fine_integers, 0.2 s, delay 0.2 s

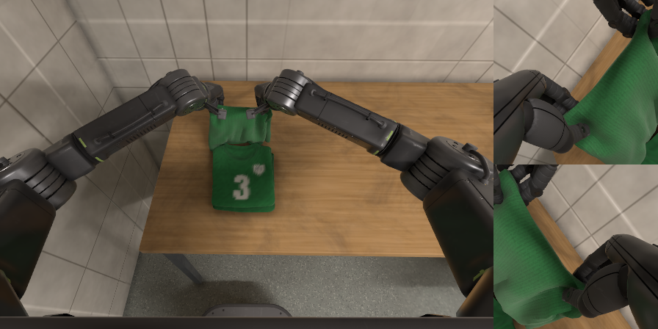R 628 -41 1016, 19 0 -98, 93 30 18, 2, tips 13 35 103, 14 51 105, 3 48 105, -10 44 102, -23 45 92. L 629 85 1015, 19 0 -98, -93 31 -19, 3, tips 14 -35 103, 18 -50 105, 3 -50 105, -11 -45 102, -23 -45 92. Base. Head 0 55. Camera 127 0 1474, 57 0 -82, 0 -100 0
62814,-4137,101621,17566,24039,1678,232,1298,3476,10288,1367,5091,10538,276,4846,10470,-1030,4377,10230,-2345,4516,9202,62874,8509,101524,-17479,24116,-1730,283,1383,-3477,10281,1813,-5027,10544,308,-5013,10495,-1072,-4512,10248,-2317,-4517,9204,0,0,0,12,9602

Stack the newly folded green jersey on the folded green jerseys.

59288,-4219,99843,17381,23712,2059,0,1695,6138,8801,1683,3232,9780,397,4149,10108,-1025,4370,10201,-2339,4560,9204,59347,8561,99729,-17213,23790,-2006,0,1664,-6047,8869,1666,-3252,9800,367,-4084,10085,-1034,-4431,10255,-2320,-4559,9205,-4,6,0,21,9600
